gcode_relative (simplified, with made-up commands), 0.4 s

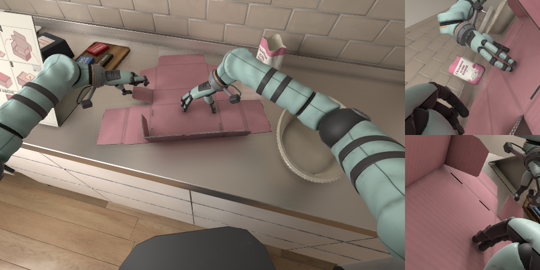R 543 -53 13, 1 3 -100, 18 98 3, 81, tips 15 -11 103, 18 89 104, 3 88 105. L 620 138 51, 32 -39 -86, -3 91 -42, 33, tips 12 -7 91, 13 -70 91, 5 -36 63. Base. Head -7 50. Camera 121 -6 485, 56 -8 -83, -12 -99 2

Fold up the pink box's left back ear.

T1 G91 G1 X-0.3 Y-0.8 Z0.0
T1 M100 (thumb) -1.2 2.4 0.6
T1 M100 (middle) -0.8 1.9 -0.2
T2 G91 G1 X-0.4 Y-36.5 Z18.7 A4.7 B1.0 C1.2 S28.7
T2 M100 (thumb) -0.2 -1.1 -0.1
